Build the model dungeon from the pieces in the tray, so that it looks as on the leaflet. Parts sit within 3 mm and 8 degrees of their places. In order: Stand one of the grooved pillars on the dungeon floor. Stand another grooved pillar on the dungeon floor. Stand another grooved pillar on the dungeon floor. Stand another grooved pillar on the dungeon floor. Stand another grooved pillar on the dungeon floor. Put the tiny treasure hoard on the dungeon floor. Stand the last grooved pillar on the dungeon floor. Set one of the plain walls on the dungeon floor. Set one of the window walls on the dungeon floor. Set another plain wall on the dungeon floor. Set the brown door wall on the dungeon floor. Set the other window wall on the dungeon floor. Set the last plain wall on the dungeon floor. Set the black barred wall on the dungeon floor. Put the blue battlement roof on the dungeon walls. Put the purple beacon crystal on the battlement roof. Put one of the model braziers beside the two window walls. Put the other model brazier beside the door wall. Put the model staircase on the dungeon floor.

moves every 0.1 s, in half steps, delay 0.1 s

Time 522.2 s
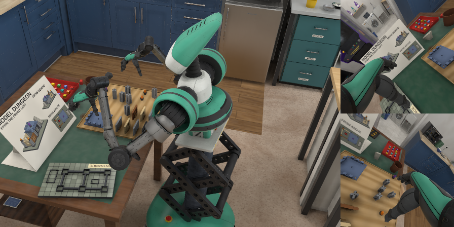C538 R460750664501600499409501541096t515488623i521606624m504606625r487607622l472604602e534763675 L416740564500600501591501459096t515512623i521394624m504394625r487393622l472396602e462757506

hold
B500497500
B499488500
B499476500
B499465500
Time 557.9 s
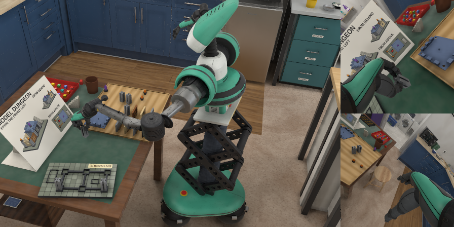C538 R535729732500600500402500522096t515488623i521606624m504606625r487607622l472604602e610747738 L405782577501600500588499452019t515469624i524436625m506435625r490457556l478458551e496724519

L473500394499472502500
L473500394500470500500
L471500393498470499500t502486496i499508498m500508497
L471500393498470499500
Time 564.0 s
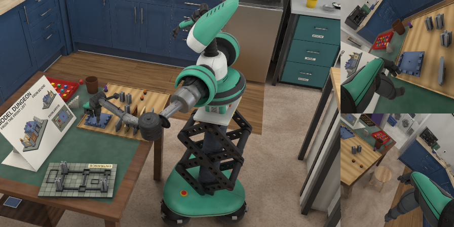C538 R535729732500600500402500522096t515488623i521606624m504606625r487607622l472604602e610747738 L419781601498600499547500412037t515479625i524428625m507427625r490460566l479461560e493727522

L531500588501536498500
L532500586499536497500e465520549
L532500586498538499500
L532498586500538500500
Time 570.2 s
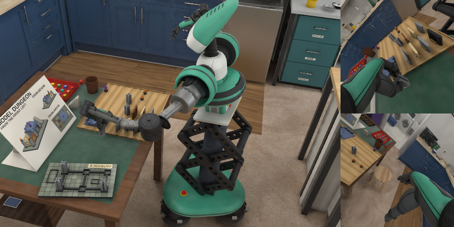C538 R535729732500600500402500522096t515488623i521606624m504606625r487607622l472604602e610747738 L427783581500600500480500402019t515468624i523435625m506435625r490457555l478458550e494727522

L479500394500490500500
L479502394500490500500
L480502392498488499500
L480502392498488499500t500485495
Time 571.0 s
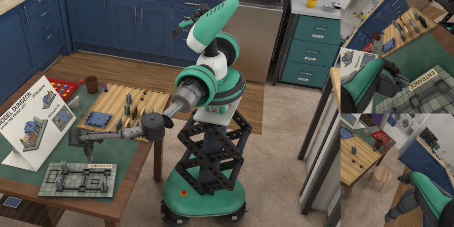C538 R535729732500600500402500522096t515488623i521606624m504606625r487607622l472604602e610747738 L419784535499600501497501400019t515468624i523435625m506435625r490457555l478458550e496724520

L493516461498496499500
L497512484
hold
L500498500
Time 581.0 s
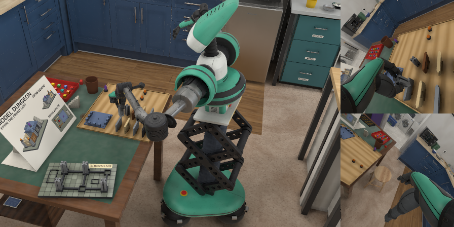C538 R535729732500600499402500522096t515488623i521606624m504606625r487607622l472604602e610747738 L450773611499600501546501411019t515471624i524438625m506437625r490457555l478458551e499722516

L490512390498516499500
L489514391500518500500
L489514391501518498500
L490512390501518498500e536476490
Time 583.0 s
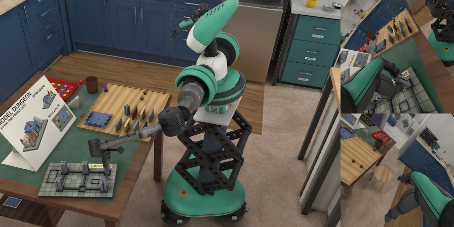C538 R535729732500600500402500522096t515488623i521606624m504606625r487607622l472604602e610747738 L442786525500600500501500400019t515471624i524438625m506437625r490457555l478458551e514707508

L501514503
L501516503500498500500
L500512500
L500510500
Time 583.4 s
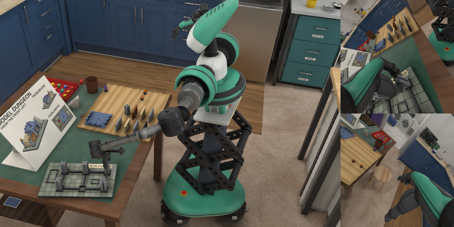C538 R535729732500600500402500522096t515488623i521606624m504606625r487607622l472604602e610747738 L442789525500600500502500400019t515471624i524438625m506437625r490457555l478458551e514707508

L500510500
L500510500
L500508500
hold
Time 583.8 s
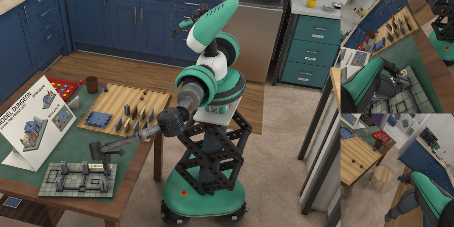C538 R535729732500600500402500522096t515488623i521606624m504606625r487607622l472604602e610747738 L442791525500600500502500400019t515471624i524438625m506437625r490457555l478458551e514708508

hold
L500502500t501492498i499504499m500504499
Lt500499500i500500501m500501500
Lt500501500i500499500m500499500
Lt500501500i500498500m500498500
Lt500502500i500498500m500497500
Lt500502500i500497500m500497500
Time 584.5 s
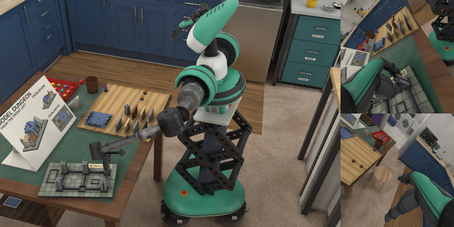C538 R535729732500600500402500522096t515488623i521606624m504606625r487607622l472604602e610747738 L442791525500600500502500400022t515473624i524436625m506436625r490457555l478458551e513708508

Lt500505500i500494500m500494500r500502504l500501503
Lt500504500i500494500
Lm500496500r500502507l501502506
Lr500500504l500501503
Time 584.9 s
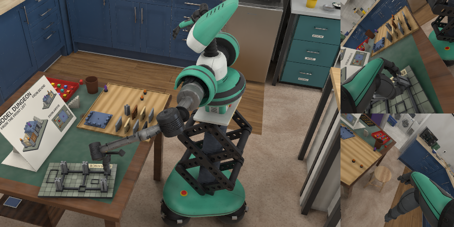C538 R535729732500600500402500522096t515488623i521606624m504606625r487607622l472604602e610747738 L442791525500600500502500400032t515477624i524431626m506430626r490459558l478459553e513708508

L500492500r500500504l500500503
L500478500r500500502l500500502
L500460500r500500502
L502446501502500501500r500500502
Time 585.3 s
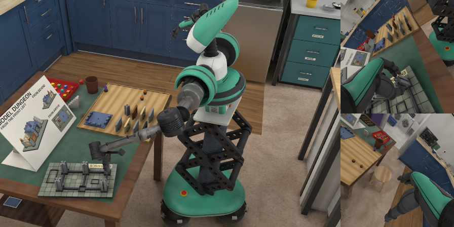C538 R535729732500600500402500522096t515488623i521606624m504606625r487607622l472604602e610747738 L442789525500600500502500400034t515478624i524429626m506429626r490459563l478460557e514708508

L502446501l501500501
L500456500r500501501
L500472500r500501501
Ll500501501
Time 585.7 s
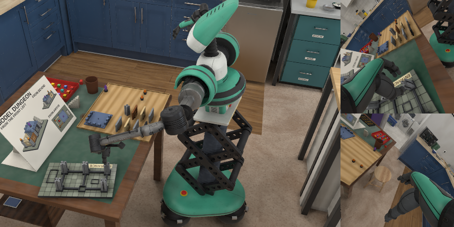C538 R535729732500600500402500522096t515488623i521606624m504606625r487607622l472604602e610747738 L442779525499600500502500400035t515478624i524429626m506429626r490459565l479460559e517704507

hold
hold
B500500498
B500500492
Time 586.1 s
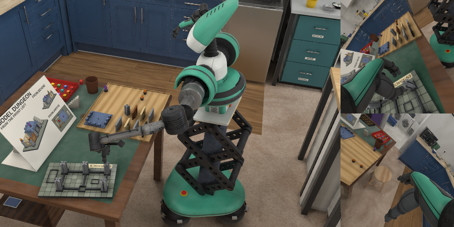C538 R535729732500600500402500522096t515488623i521606624m504606625r487607622l472604602e610747738 L442778525500600500502500400035t515478624i524429626m506429626r490460566l478461560e517704507

B500500484
B500500475
B500501467
B500501458
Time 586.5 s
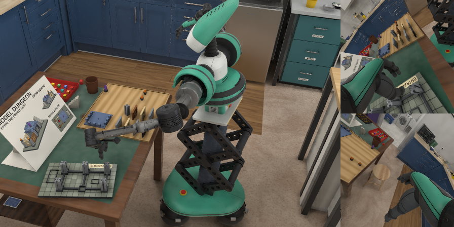C538 R541729734500600500404500527096t515488623i521606624m504606625r487607622l472604602e615747737 L437778533500600500497500400035t515478624i524429626m506429626r490460566l478461560e512704510

B500501450
B500501443
B500501437
B500501431
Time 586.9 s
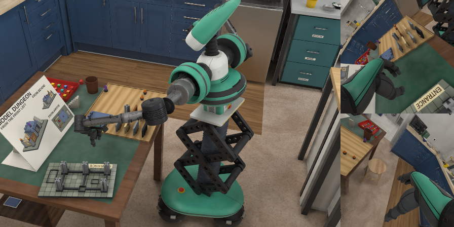C538 R558729738500600500409500542096t515488623i521606624m504606625r487607622l472604602e631747730 L425778555500600500482500402035t515478624i524429626m506429626r490460566l478461560e497704520

B500501426
B499501423
B499501419
B500502417
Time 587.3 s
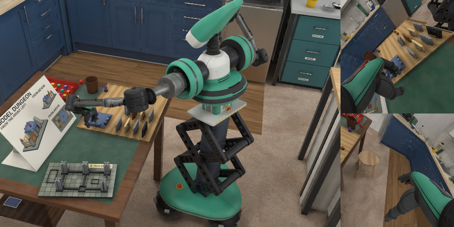C538 R584729739500600500420500560096t515488623i521606624m504606625r487607622l472604602e652747715 L414778589500600500461500408035t515478624i524429626m506429626r490460566l478461560e477704538

B500502415
B500501415
B500501416
B500502418
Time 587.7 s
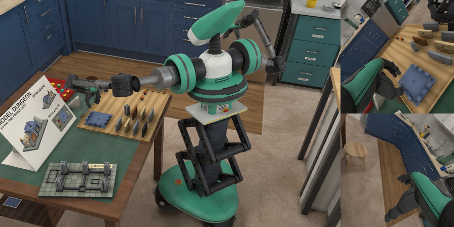C538 R613729732499600500438500578096t515488623i521606624m504606625r487607622l472604602e673747693 L411778629500600500439500421035t515478624i524429626m506429626r490460566l478461560e460704565

B500502420
B500501423
B500501427
B500501432
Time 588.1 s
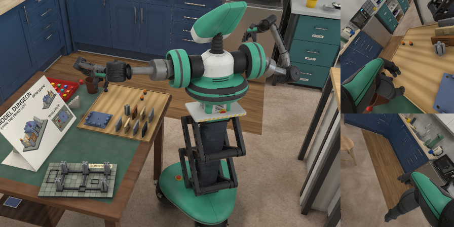C538 R637729720499600500458500591096t515488623i521606624m504606625r487607622l472604602e687747668 L417778667500600500422500437035t515478624i524429626m506429626r490460566l478461560e450704593

B500501439
B499501446
B499501452
B500501460
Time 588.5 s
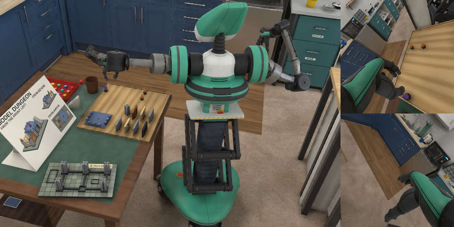C538 R654729708499600500474500597096t515488623i521606624m504606625r487607622l472604602e693747646 L427778693500600500413500451035t515478624i524429626m506429626r490460566l478461560e447704616

B500500469
B500500477
B500500485
hold
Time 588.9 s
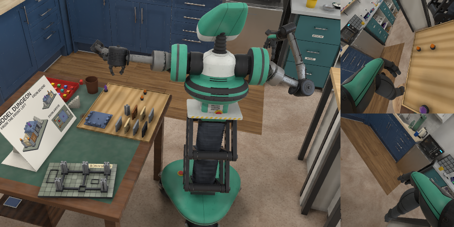C538 R661729701499600500482500598096t515488623i521606624m504606625r487607622l472604602e695747634 L434778706500600500409500459035t515478624i524429626m506429626r490460566l478461560e447704628

hold
hold
hold
L497484501500496500500t500499500
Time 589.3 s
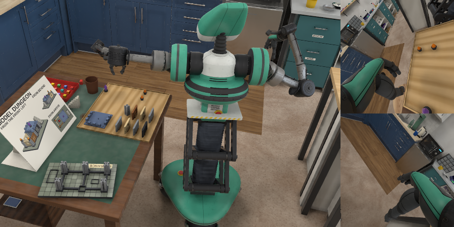C538 R661729700500600500483500599096t515488623i521606624m504606625r487607622l472604602e696747633 L434778706500600500409500460035t515478624i524429626m506429626r490460566l478461560e447704630

L493474502500490500500
L484480503500480500500
L475492504500470500500
L470500506500464500500
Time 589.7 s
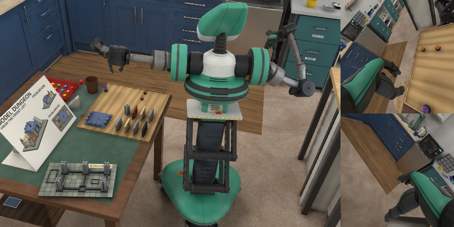C538 R661729700500600500483500599096t515488623i521606624m504606625r487607622l472604602e696747633 L432774707500600500413500450034t515477624i524429626m506429626r490460566l478461560e447703628

L470502506500462500500
L470502506500462500500
L470500506500462500500
L470502506500462500500
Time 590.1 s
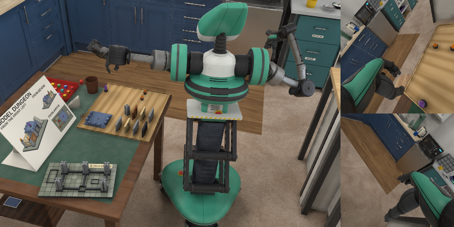C538 R661729700500600500483500599096t515488623i521606624m504606625r487607622l472604602e696747633 L426775708500600500430500428034t515477624i524429626m506429626r490460566l478461560e448701626

L470502506500462500500
L470502506502462501500
L470502506502462501500
L470502506500462500500e502500490
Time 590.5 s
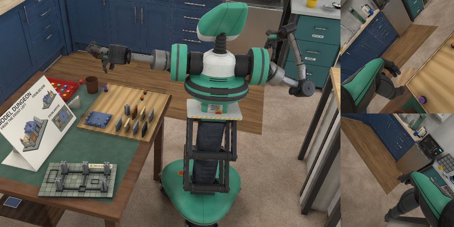C538 R661729700500600500483500599096t515488623i521606624m504606625r487607622l472604602e696747633 L419775710500600500453500412034t515477624i524429626m506429626r490460566l478461560e448699624

L470502506500462500500
L469500508500462500500
L470502506500462500500
L470502506500462500500
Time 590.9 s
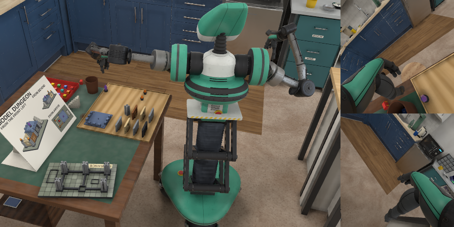C538 R661729700500600500483500599096t515488623i521606624m504606625r487607622l472604602e696747633 L413776711501600500479500402034t515477624i524429626m506429626r490460566l478461560e449699623

L470500506499462502500
L469500508499462502500
L469502508500462500500
L470502506500464500500
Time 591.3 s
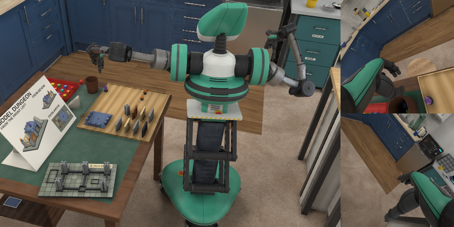C538 R661729700500600500483500599096t515488623i521606624m504606625r487607622l472604602e696747633 L406776712501600500507500400034t515477624i524429626m506429626r490460566l478461560e449696624

L470502506499464502500
L471500509501462503500
L471500509502462501500
L472500507500462500500
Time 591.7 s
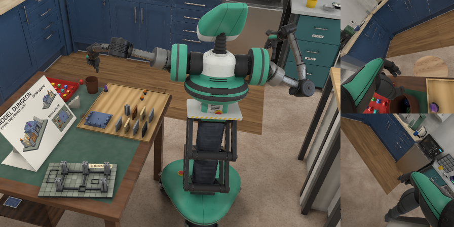C538 R661729700500600500483500599096t515488623i521606624m504606625r487607622l472604602e696747633 L400777714500600500534500406034t515477624i524429626m506429626r490460566l478461560e450693627

L470502506500462500500
L469502508499460502500
L469500508499460502500e515466559
L471500509500462500500e517470564
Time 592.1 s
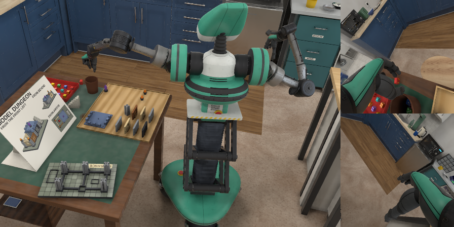C538 R661729700500600500483500599096t515488623i521606624m504606625r487607622l472604602e696747633 L393777715500600500559500419034t515477624i524429626m506429626r490460566l478461560e451688635

L471500509500462500500
L471502509500462500500
L471502509500462500500
L471502509500462500500
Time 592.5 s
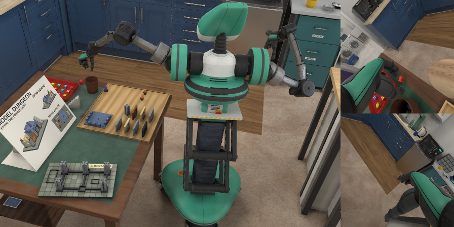C538 R661729700500600500483500599096t515488623i521606624m504606625r487607622l472604602e696747633 L387778716501600500579499439034t515477624i524429626m506429626r490460566l478461560e454683648

L471502509501462503500
L471502509501462503500
L471500509500462500500
L471500509500462500500
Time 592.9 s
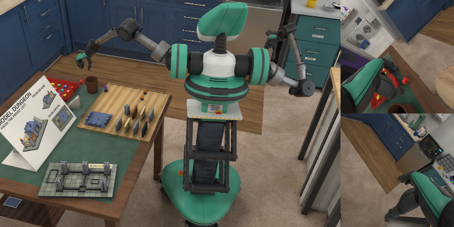C538 R661729700500600500483500599096t515488623i521606624m504606625r487607622l472604602e696747633 L381778718500600500593500463034t515477624i524429626m506429626r490460566l478461560e458684661

L472504507500462500500
L470512506500462500500
L472526507500464500500e493562530
L476554506500470500500e489580524
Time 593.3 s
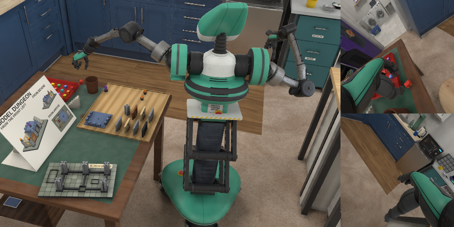C538 R661729700500600500483500599096t515488623i521606624m504606625r487607622l472604602e696747633 L374780719500600500600500490034t515477624i524429626m506429626r490460566l478461560e460691670

L482578504500478500500e489596517
L489574500500488500500e493580508
L496554499e491554495
L501526498e490526492
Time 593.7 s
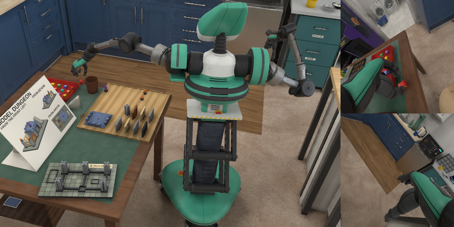C538 R661729700500600500483500599096t515488623i521606624m504606625r487607622l472604602e695747633 L371794720501600500600499504034t515477624i524429626m506429626r490460566l478461560e458709674

Le493508495
hold
L500500500
hold
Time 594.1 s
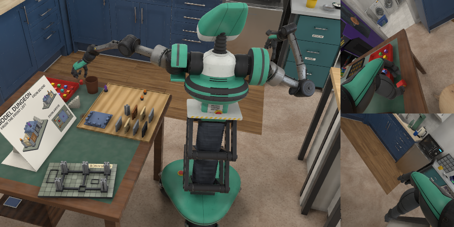C538 R661729700499600500483500599096t515488623i521606624m504606625r487607622l472604602e696747633 L371796720500600500600500504034t515477624i524429626m506429626r490460566l478461560e457712672

L500500500500498500500
L501500498
L500504494499494502500e496504494
L500508489499492502500
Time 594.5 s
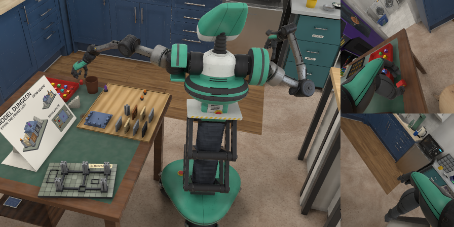C538 R661729700499600500483500599096t515488623i521606624m504606625r487607622l472604602e696747633 L371796719500600500600500505034t515477624i524429626m506429626r490460566l478461560e457712672

L500508487501492503500
hold
hold
hold
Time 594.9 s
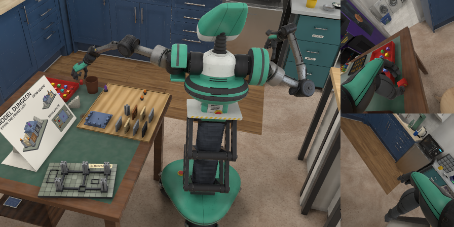C538 R661729700500600500483500599096t515488623i521606624m504606625r487607622l472604602e696747633 L371797718499600501600501509034t515477624i524429626m506429626r490460566l478461560e456712671

L500500500
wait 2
R500502500 L500498500
R500510500e497514509 L500496500e499500497
R500518500e496528516 Le495498496
R499526502e497536518 Le494500493
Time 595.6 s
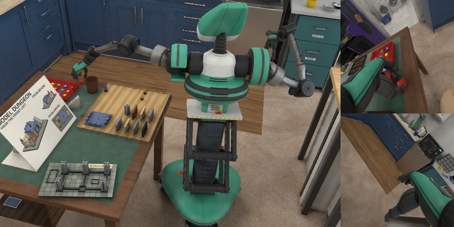C538 R661730700500600500483500599096t515488623i521606624m504606625r487607622l472604602e695748634 L371797718499600501600501509034t515477624i524429626m506429626r490460566l478461560e456711671

R501528503e497538518 Le494500493
R500528500e497538518 L498496499e496500494
R501526498e498536516 Le496502494
R501520498e497530514 L499498497
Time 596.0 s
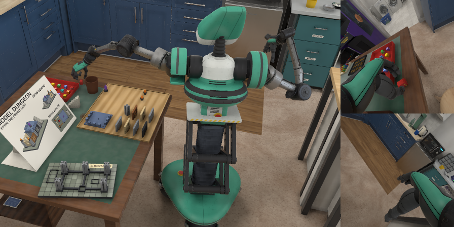C538 R661736701500600500483500599096t515488623i521606624m504606625r487607622l472604602e694756637 L371797718499600500600501509034t515477624i524429626m506429626r490460566l478461560e455711670

R501512498e498520512 L501500498
Re499510508
hold
hold
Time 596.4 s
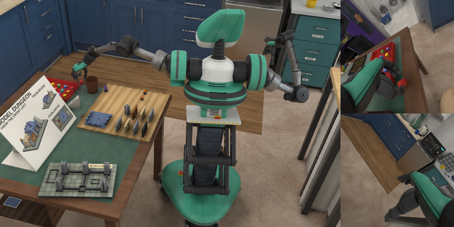C538 R661739700500600500483500599096t515488623i521606624m504606625r487607622l472604602e694761640 L371797718499600501600501509034t515477624i524429626m506429626r490460566l478461560e454712669

hold
hold
L501510496498496499500
L503522492499492497500t500497500i500504500m500503500
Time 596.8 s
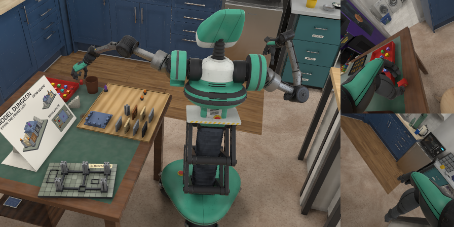C538 R661739700500600500483500599096t515488623i521606624m504606625r487607622l472604602e694761640 L371797718499600500600501510034t515477624i524429626m506429626r490460566l478461560e454712669

L503530492499494497500t500495500i500506500m500506500
L501530496i500506500
L500518500t500496500i500505500m500505500
Lt500499500i500502500m500501500
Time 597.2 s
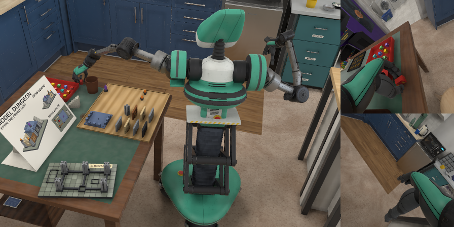C538 R661739700500600500483500599096t515488623i521606624m504606625r487607622l472604602e694761640 L371803716500600499599500513024t515473624i524435626m506434626r490460566l478461560e454715670

Lt500494499i500504499m500504499r500500499l501500499
Lt500496500i500503500m500504500r500499500l501500500
Li500505500m500505500
Li500501499m500501499
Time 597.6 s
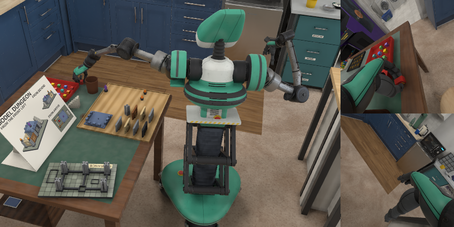C538 R661739700500600500483500599096t515488623i521606624m504606625r487607622l472604602e694761640 L371803717500600500599500513018t515470624i524438626m506437626r490460566l479461559e455716671

Lt500492498i499503499m500503498r500500498l500499499
Lt501486495i499505498m500504497r500500497l500500497
Lt501486495m499505498
Lt501486496i499508498m499508498r500500497l501500497
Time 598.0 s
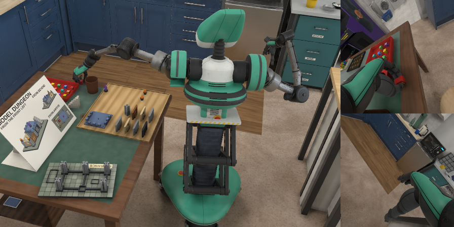C538 R661739700500600500483500599096t515488623i521606624m504606625r487607622l472604602e694761640 L371803717500600500599500513016t515468624i524438625m507437625r490459564l479461558e455716671

Lr500500497
Lm500508497l501499498
Lr500500497l500500498
hold
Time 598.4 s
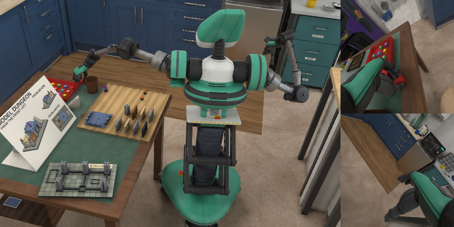C538 R661739700500600500483500599096t515488623i521606624m504606625r487607622l472604602e694761640 L371803717500600500599500513015t515469624i524439626m506438625r490460561l479460555e455716671

L500496500r500499497l500500498
L501480498
L501458498
L504428500500504500500m500506498r500499498l500499499
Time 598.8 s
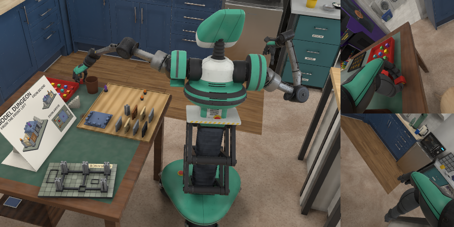C538 R661739700500600500483500599096t515488623i521606624m504606625r487607622l472604602e694761640 L372801716500600500599500513015t515469624i524439626m506439625r490459558l479460553e454715670

L509406499500508500500e504432472
L520396497500516500500e510416461
L533400493498524499500m499507497r499499499l500499499e515412452
L542426490497532501500
